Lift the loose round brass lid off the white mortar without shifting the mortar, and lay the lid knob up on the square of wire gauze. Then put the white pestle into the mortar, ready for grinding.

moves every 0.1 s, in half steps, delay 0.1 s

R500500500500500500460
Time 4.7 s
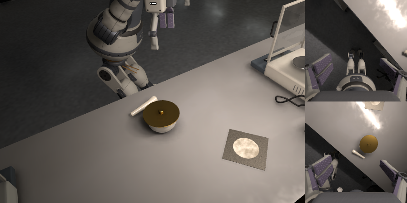C543 R495587412500600500469500405120e488555475 L528598508500600500469500405120e524558573

R498506498498502498460
R497516492496504496460
R496534483495510489500
R493554473492514483500
R490572463486520478460
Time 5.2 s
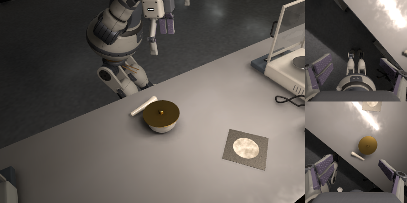C543 R494592410505600498465500406107e488555475 L528598508500600500469500405120e524558573

R488584459485522474460e526524505
R489586457485524472467e532534497
R487586454483524472500e527528491
R487586454483524474500e515518488
R487582456483524474500e510512481
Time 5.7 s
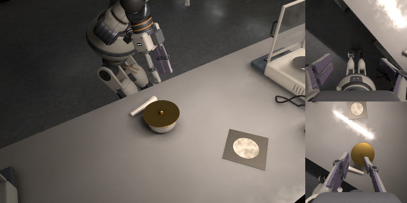C543 R491613399526595482447499415041e493560475 L528597508500600500469500405120e524558573

R488576461486522476500e508512477
R491560469488518481500e504508478
R494542479491510489500e504508482
R495524487
R499510494498502500500
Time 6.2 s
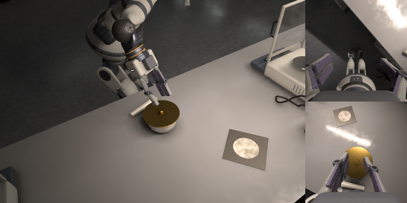C543 R489628391537588469436500424042e494562470 L528597508500600500469500405120e524558573

hold
R500502500
hold
hold
R500510500
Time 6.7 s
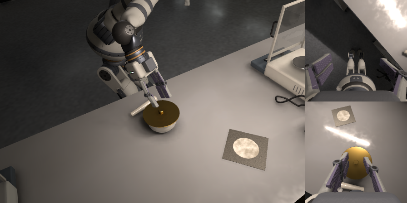C543 R489629391537588468435500424042e495563469 L528598508500600500469500405120e524558573

R500524500
R500542500
R500552500500500498500
R500546502e510518485
R498530502500500500500
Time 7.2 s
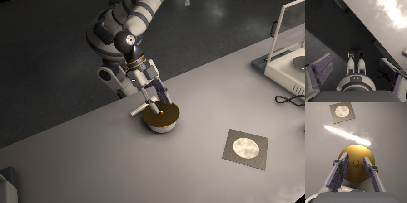C543 R489638391537587468435500424042e496565467 L528598508500600500469500405120e524558573

R500514502
hold
hold
R500500500500500500460
R500500500500500500460
R500500500500500500460
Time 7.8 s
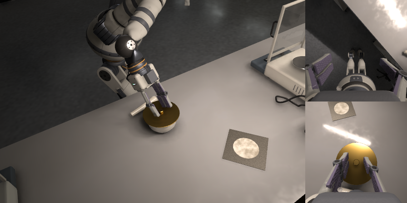C543 R489640391537587468435500424042e497567466 L528598508500600500469500405120e524558573

hold
R500500500500500500471
hold
R500498500
R500486500
R500472500
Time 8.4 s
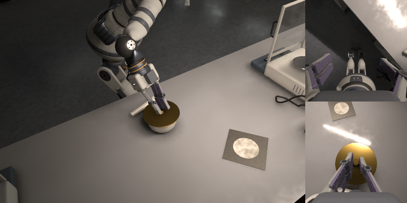C543 R489640391537587468435500424016e497567466 L528598508500600500469500405120e524558573

R500466500
R500468500
R500478498
hold
hold
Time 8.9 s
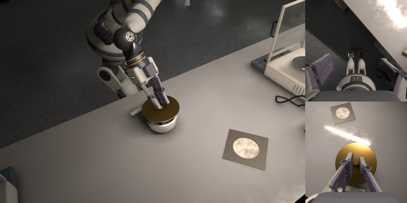C543 R489634391537587468435500424016e495564468 L528598508500600500469500405120e524558573

hold
R510500497
R525500491
R551500477e516520498
R570502467e521528494
R587502459e519530488
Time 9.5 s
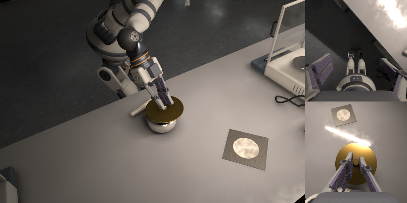C543 R494634389537588469435500424016e497565468 L528597508500600500469500405120e524558573

R597504456e518532484
R601500454e516534478
R603502455e513534471
R604502453e512538465
R604502453e508540459
